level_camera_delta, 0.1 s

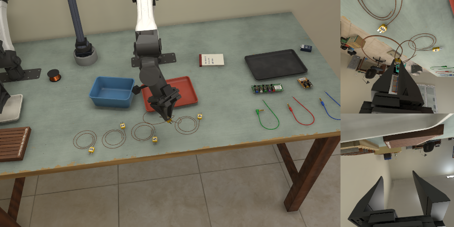R -677 790 725, 16 24 -96, 98 7 18, 75. L -52 797 682, 39 81 -45, 74 2 67, 15. Camera 1692, -4 75 66, 100 5 0

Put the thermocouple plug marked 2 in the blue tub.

R500500500 L501474496497500499495
